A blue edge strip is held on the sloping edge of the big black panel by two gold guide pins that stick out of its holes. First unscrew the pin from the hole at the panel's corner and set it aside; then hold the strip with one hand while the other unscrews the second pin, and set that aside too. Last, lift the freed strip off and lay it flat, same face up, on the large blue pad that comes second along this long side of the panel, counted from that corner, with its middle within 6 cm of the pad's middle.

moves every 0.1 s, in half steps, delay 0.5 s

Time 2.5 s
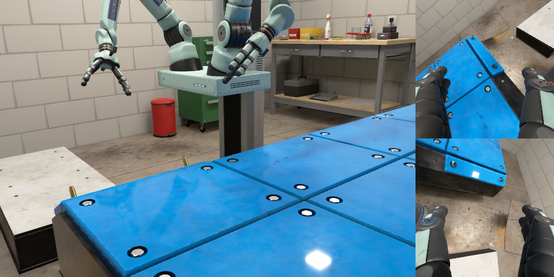C516 R397550636513567427420464453153t500408677i515590678m485590678e407426725 L521536579433567468486531594152t500592677i515409678m485409678e552409638

hold
R500504500 L500504500
R500516500e500516500 L500516500e500516500
R500532500e502532501 L500530500e499532502
R500544500e500544500 L499542502e500542500
R500552500e496548495 L500552500e505546489
R500552500e496548495 L500552500e505546489
R500544500e498542499 L500544500e501542498
R499536502e502538501 L500538500e498540503
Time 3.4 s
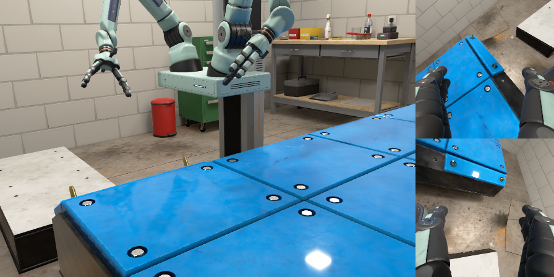C516 R397554636513567427420464452153t500408677i515590678m485590678e407430725 L521540579433567468486531594152t500592677i515409678m485409678e552413637

R499538502e502540501 L500540500e499540502
R500540500e502540501 L500540500e499540502
R500540500e500540500 L499538502e501540503
R500538500e501540503 L500538500e501540503
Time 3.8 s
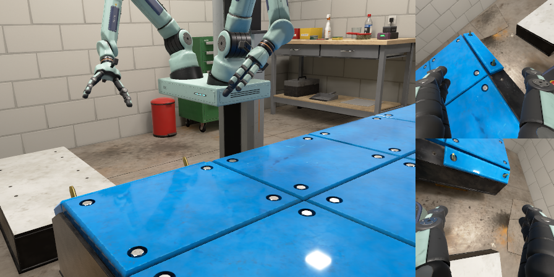C516 R397565635513567427420464452153t500408677i515590678m485590678e406440724 L521550579433567468486531594152t500592677i515409678m485409678e553423636

R500532500e503536507 L500532500e496538509
R500518500e506524509 L502520501e493526514
hold
L500500500
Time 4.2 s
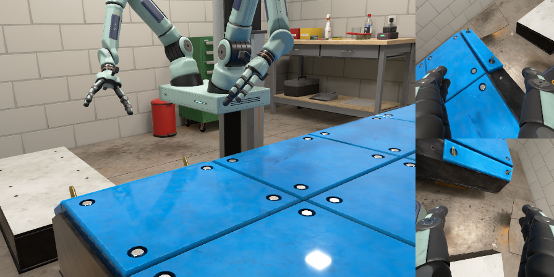C516 R397573636513567427420464452153t500408677i515590678m485590678e406448724 L521559579433567468486531594152t500592677i515409678m485409678e552431636

hold
hold
hold
Rt500503500i500497500m500497500 L491502496498506499500t500496500i500504500m500504500
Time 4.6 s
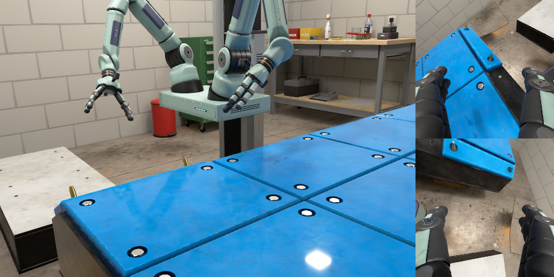C516 R397577636513567427420464453153t500408677i515590678m485590678e407454726 L521563580433567468486531594152t500592677i515409678m485409678e551437638

Rt500507500i500493500m500493500 L481502489497512498500t500493500i500507500m500507500
Rt500510500i500491500m500491500 L466504482493524496500t500490500i500510500m500510500
Rt500510500i500490500m500490500 L452506478488534492500t500490500i500510500m500510500
Rt500509500i500490500m500490500 L432510469485546490500t500491500i500510500m500510500
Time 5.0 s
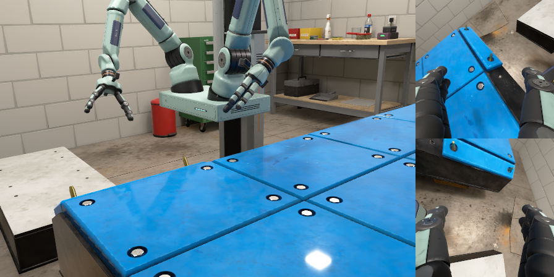C516 R397577636513567427420464453153t500408677i515590678m485590678e407453726 L521563579433567468486531594152t500592677i515409678m485409678e552437638

Rt500507500i500489500m500489500 L416512460481558489500t500493500i500510500m500510500
Rt500506499i500490499m500490499 L404514453477566487500t500494500i500511500m500511500
Rt500506499i500490499m500490499 L396514450476570486500t500494500i500511500m500511500
Rt500507500i500490500m500490500 L391512451474572485500t500493500i500511500m500511500
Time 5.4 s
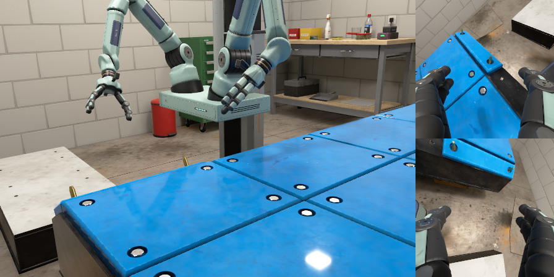C516 R397577636513567427420464453139t500419677i515580679m485580679e407453726 L514564576431568476504536593139t500581677i515420678m485420678e552438634

Rt500507500i500489500m500489500 L391512451474572485500t500493500i500511500m500511500
Rt500508500i500488500m500488500 L393512452474572485500t500492500i500511500m500511500
Rt500508500i500488500m500488500 L394512453475570483500t500492500i500511500m500511500
Rt500509500i500489500m500489500 L394514453473572482500t500491500i500511500m500511500
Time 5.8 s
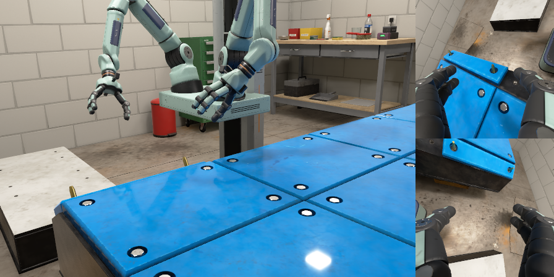C516 R397577636513567427420464453117t500427677i515567678m485567678e407453726 L494567567432573499549546574117t500573677i515433678m485433678e552445619

Rt500509500i500489500m500489500 L393514452471574483500t500491500i500512500m500512500
Rt500509500i500488500m500488500 L391514454471572483500t500491500i500512500m500512500
Rt500509500i500488500m500488500 L395514456472570481500t500491500i500512500m500512500
Rt500509500i500488500m500488500 L396514457472570481500t500491500i500512500m500512500
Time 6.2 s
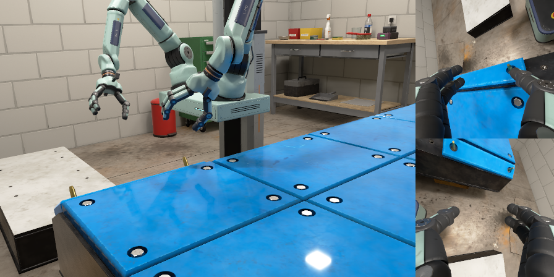C516 R397577636513567427420464453095t500436677i515553678m485553678e407453726 L471570557446582519583548528095t500564677i515446678m485446678e542455602

Rt500510500i500488500m500488500 L398514458471570483500t500490500i500512500m500512500
Rt500511500i500488500m500488500 L401512460471566483500t500489500i500511500m500511500
Rt500511500i500488500m500488500 L408512462472564481500t500489500i500506500m500506500
Rt500512500i500488500m500488500 L411514464472562481500t500489500i500504500m500504500
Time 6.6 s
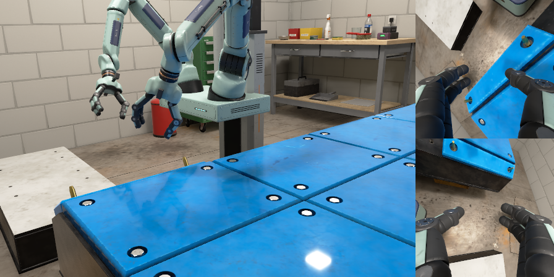C516 R397577636513567427420464453071t500447677i515540678m485540678e407453725 L448574547471592525589536470070t500553677i515460678m485460678e521468589

Rt500512500i500489500m500489500 L414514466472558484500t500489500
Rt500512500i500495500m500495500 L420514465472556484500t500498499i500502499m500502499
Rt500511500i500495500m500495500 L422520462469558482500t500489496i500509497m500509497
Rt500511500 L421530459466564479500t500496500i500500499m500500499
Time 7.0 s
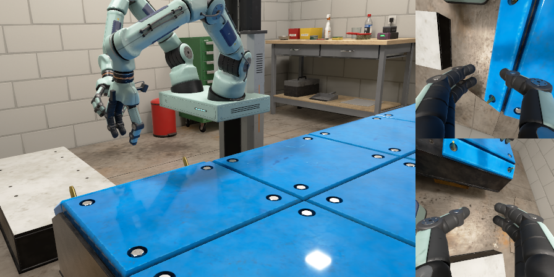C516 R397577636513567427420464453044t500460677i515526678m485526678e407453725 L428576538494599514565514425045t500540677i515473678m485473678e494483586

Rt500502499i500498499m500498499 L425538454462566477500t500495499i500502499m500502499
Rt500509496i500492497m500492497 L434544451461564479500t500489497i500507498m500507498
Rt500502500i500499500m500499500 L446548452462558482500t500500501i500497501m500497501
Rt500502501i500501501m500501501 L461546457468550486500
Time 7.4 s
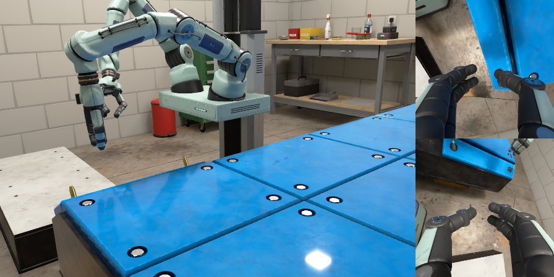C516 R397577636513567427420464453020t500474677i515517678m485517678e407453725 L410580530509599493527491404032t500531676i515476677m485476677e470500592

Rt500500502 L476542464476538489500
Rt500503499i500498499m500498499 L487530472483524493500i500497501m500497501
Rt500512495i500491496m500491496 L495518482489514495500
Rt500501500i500501500m500501500 L500508493
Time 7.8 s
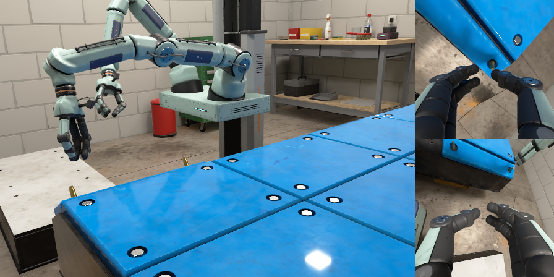C516 R397577636513567427420464453006t500483675i515511677m485511677e407453726 L396588520515591462479465409018t500521674i515481676m485481676e456517600

L502504497
Rt500495503
hold
hold
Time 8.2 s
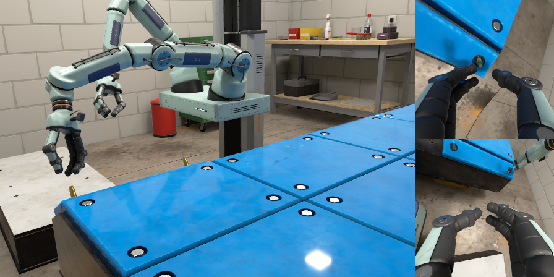C516 R397577636513567427420464453003t500486675i515511677m485511677e407454725 L392595514512584448459456420030t500527677i515475678m485475678e454519601

hold
hold
R501500498
R504502498501500498500
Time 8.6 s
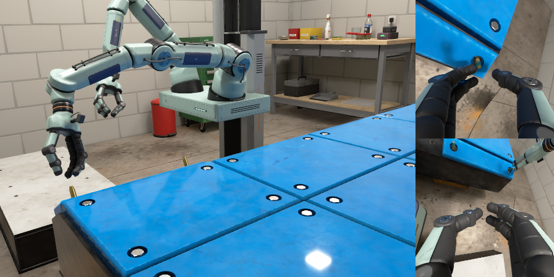C516 R397577636513567427420464453008t500484677i515514678m485514678e407454725 L392595514511584447459456420030t500527677i515475678m485475678e455519601

R507504497
R507504497502500497500
R508506496503502495500
R509506494503502495500
R513506492503502495500e492506497
R514508493504502493500
R514510493504502493500
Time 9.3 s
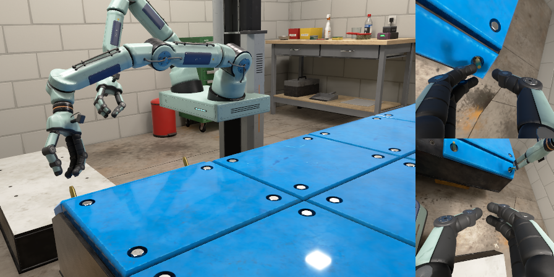C516 R398578635514567427419465452008t500484677i515514678m485514678e407454725 L392595514511584447459456420030t500527677i515475678m485475678e455519601

R517510490504502493500
R519510489506502492500e493510493
R521512490507502490500e491512496
R519512489507504490500e493512493
